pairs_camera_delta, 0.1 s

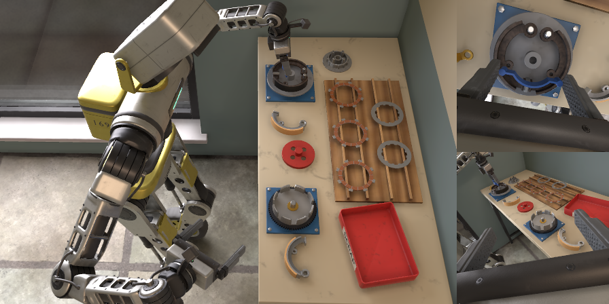R -21 195 1230, 59 -48 65, 80 44 -40, 110. L 198 -303 1811, 27 56 79, -3 82 -57, 88. Base. Camera 1435, -2 -57 -82

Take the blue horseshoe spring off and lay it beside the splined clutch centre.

R: position x=+0 y=+0 z=+0 | L: position x=+18 y=-13 z=-7 rotation rx=+0.4 ry=+1.4 rz=-2.0 grip=-10 | base forward=+0 left=+0 turn_left=+0.0
